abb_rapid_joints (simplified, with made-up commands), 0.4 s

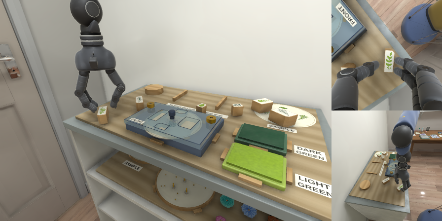R joints 89 34 -112 119 -69 -10 32, 591 -107 73, -2 4 -100, -78 62 4, 38, tips 0 -31 177, 15 30 178, -15 30 179. Torso joints 812. Camera 321 -587 276, 70 57 -43, 61 -79 -5
MoveAbsJ [89.1,33.5,-111.7,119.1,-69.0,-9.9,32.0], v10, fine, tool0;
g_MoveTo 38.4;
Set_thumb [0.0,-30.9,176.6];
Set_index [15.2,29.9,178.3];
Set_middle [-15.2,30.0,178.5];
Set_torso [812.2];

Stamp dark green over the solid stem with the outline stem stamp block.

MoveAbsJ [91.1,33.3,-111.5,110.2,-69.5,-5.7,26.2], v300, fine, tool0;
g_MoveTo 39.4;
Set_thumb [0.0,-31.2,176.1];
Set_index [15.2,30.4,178.2];
Set_middle [-15.2,30.6,178.5];
Set_torso [810.1];
